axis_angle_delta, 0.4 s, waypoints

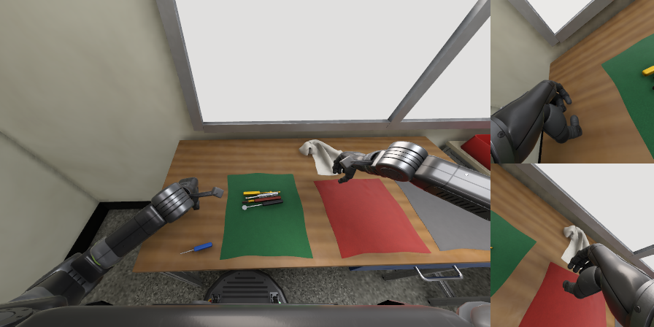R 424 -339 972, 0 1 -100, 100 -1 0, 26, tips 15 27 125, 21 67 125, 4 67 125, -13 67 122, -27 70 109. L 366 174 912, 5 1 -100, -98 -21 -5, 14, tips 17 -26 106, 17 -68 108, 6 -43 74, -10 -40 66, -22 -40 59. Base. Head 0 49. Camera 72 -1 1445, 66 0 -76, 0 -100 0

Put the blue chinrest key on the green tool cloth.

right position: 0.1 0.0 0.0; thumb: 0.0 0.0 0.0; index: 0.0 0.0 0.0; middle: 0.0 0.0 0.0; ring: 0.0 0.0 0.0; little: 0.0 0.0 0.0
left position: -0.3 1.8 0.0; rotation: -0.03 0.48 0.88 0.8; thumb: 0.0 -0.1 0.0; index: 0.0 0.0 0.0; middle: 0.0 0.0 0.0; ring: 0.0 0.0 0.0; little: 0.0 0.0 0.0
base: 0.0 0.0 0.0
